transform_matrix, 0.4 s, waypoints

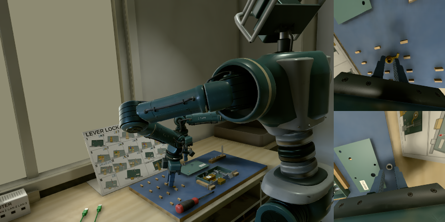R 553 -16 58, -1 -1 -100, 100 0 -1, 27. L 427 183 44, 25 1 -97, -85 49 -21, 22. Base. Camera -350 806 550, 76 -62 -19, -64 -77 -7
right matrix: 0.000 1.000 -0.006 0.553 1.000 0.000 -0.008 -0.016 -0.008 -0.006 -1.000 0.058; gripper: 0.027
left matrix: -0.474 -0.845 0.246 0.427 -0.871 0.492 0.013 0.183 -0.132 -0.208 -0.969 0.044; gripper: 0.022
base: 0.000 0.000 0.000

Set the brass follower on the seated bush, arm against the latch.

right matrix: -0.001 1.000 -0.006 0.553 1.000 0.001 -0.008 -0.016 -0.008 -0.006 -1.000 0.058
left matrix: -0.474 -0.845 0.249 0.428 -0.871 0.492 0.012 0.184 -0.133 -0.211 -0.968 0.043; gripper: 0.007
